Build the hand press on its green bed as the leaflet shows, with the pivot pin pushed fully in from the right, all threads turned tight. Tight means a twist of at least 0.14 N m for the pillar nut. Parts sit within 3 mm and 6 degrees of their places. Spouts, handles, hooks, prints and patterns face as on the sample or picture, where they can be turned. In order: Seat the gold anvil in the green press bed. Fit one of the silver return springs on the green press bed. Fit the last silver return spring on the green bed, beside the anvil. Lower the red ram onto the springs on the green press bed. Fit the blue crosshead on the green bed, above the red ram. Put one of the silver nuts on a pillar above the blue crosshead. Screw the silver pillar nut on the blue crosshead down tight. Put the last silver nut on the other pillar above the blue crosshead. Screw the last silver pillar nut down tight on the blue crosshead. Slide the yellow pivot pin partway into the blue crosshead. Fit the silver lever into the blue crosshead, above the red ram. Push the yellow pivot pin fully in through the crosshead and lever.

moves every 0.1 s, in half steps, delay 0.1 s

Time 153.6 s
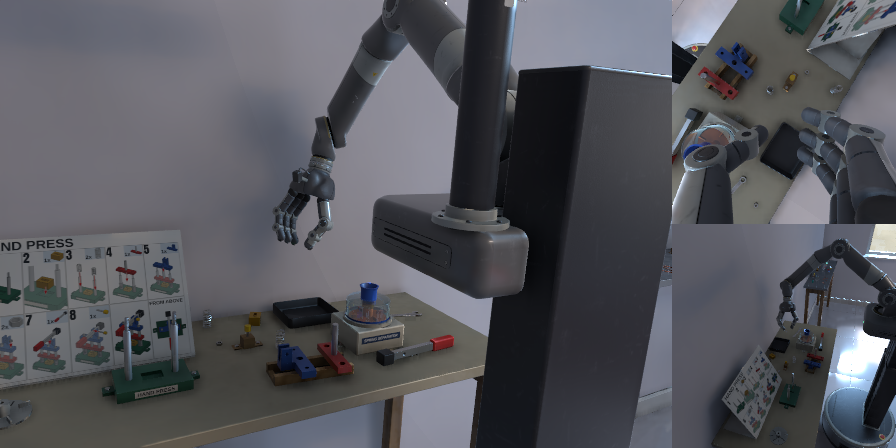C512 R477577569478594476414493551042t500466676i530531678m500531678r470531678e534448521

R453544513515474494500
R453544513515474494500
R453544513516474495500
R454544511516474495500
R454544511515474496500
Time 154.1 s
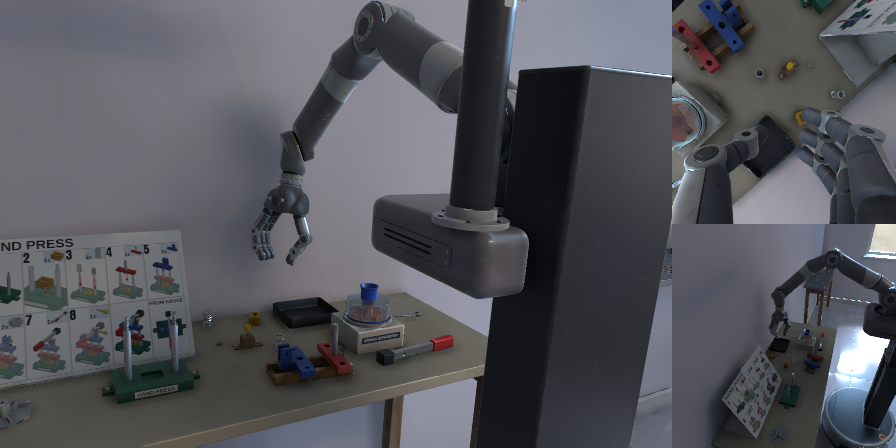C512 R465590573489598484404493526043t500466676i530532678m500532678r470532678e520459522

R453546513517474497500
R455548514517474497500
R456548512517474497500
R460548510516476499500
R472550507510484500500
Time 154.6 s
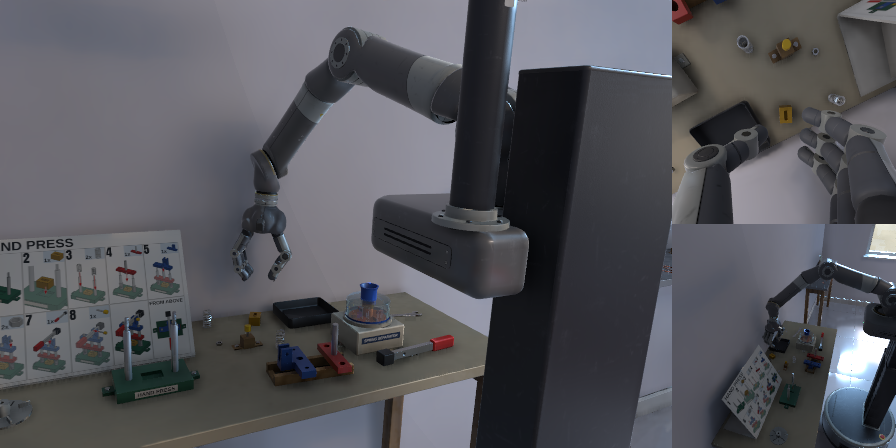C512 R452603577495600497400495500043t500466676i530532678m500532678r470532678e509472521

R488552503504494501500
R497542500
R500528500502500501500
R500512500
R500506497
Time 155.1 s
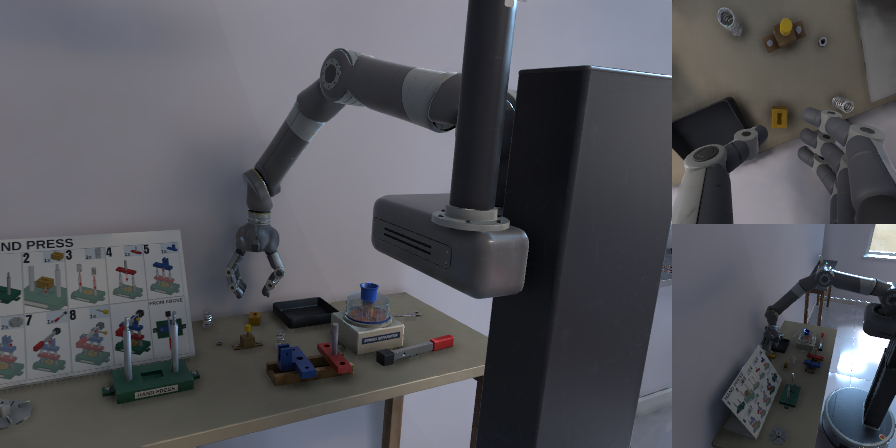C512 R449614578495600500400495495043t500466676i530532678m500532678r470532678e505482522

hold
R500500500
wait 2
R502514504
R504530505
R504538505
